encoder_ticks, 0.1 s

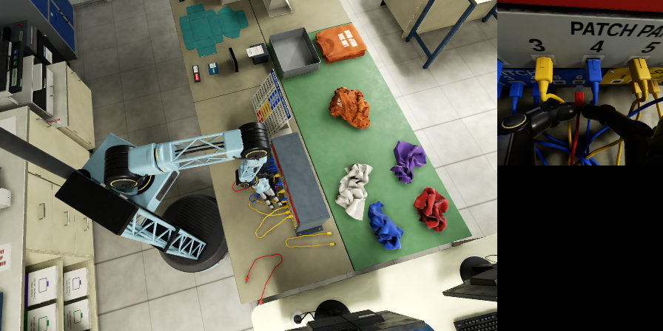R joints 52 82 3 112 6 -51 82, 445 -461 48, 35 -50 -79, -78 -62 5, 6, tips 0 -17 158, 30 130 152, 0 12 160, -30 126 156. Torso joints 855. Camera -26 -639 1659, 30 22 -93, 48 -88 -5
2641,2977,2088,3322,2119,1466,2980,6,0,-17,158,30,130,152,0,12,160,-30,126,156,855

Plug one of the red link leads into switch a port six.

2648,2974,2088,3310,2100,1489,2979,0,0,-11,154,30,126,156,0,1,154,-30,125,156,855
